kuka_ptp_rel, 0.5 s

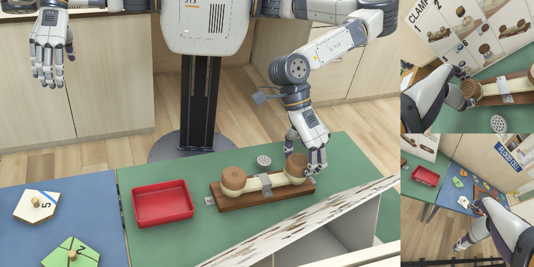R joints 92 74 -61 119 -100 90 -138, 486 -333 224, 0 0 -100, 100 0 0, 96, tips 15 -12 123, 21 106 124, 4 106 125, -13 107 122, -28 104 102. L joints 109 40 -112 99 65 -81 98, 618 234 81, 0 0 -100, -81 -59 0, 49, tips 15 -15 124, 24 -79 125, 5 -79 125, -10 -42 56, -22 -41 51. Torso joints 557. Camera 1240 -24 701, -75 2 -66, -2 100 5

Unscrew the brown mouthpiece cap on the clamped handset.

R: PTP_REL {A1 0.05, A2 0.01, A3 0.03, A4 0.05, A5 0.03, A6 0.06, A7 0.03}
L: PTP_REL {A1 -2.45, A2 -16.80, A3 -2.95, A4 -26.81, A5 22.58, A6 -22.83, A7 39.85}
L: GRIP(34.5)
L: SET_middle({middle_x 1.0, middle_y -1.0, middle_z 1.0})
